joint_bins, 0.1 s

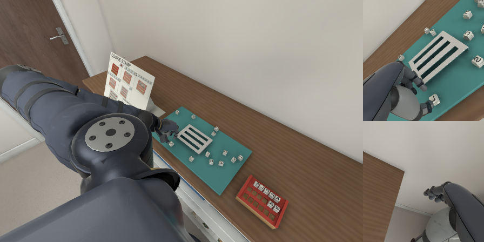R joints 114 52 -75 114 84 -98 61, 485 -199 471, 0 0 -100, 100 0 0, 96, tips 15 -12 123, 21 106 124, 4 106 125, -13 107 122, -28 104 102. L joints 83 118 -129 128 20 -25 61, 273 462 58, 1 0 -100, -99 -15 -1, 10, tips 15 -29 124, 15 -65 126, 7 -44 74, -10 -40 66, -22 -39 59. Torso joints 820. Base. Head 59 47. Camera 90 68 651, 35 58 -73, 85 -52 0

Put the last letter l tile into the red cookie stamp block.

128 128 128 128 128 128 128 255 128 128 128 128 128 128 128 128 128 128 128 128 128 128 128 129 128 127 128 127 128 129 27 128 128 128 128 128 128 128 128 128 128 128 128 128 128 128 128 128 128 128 128 128
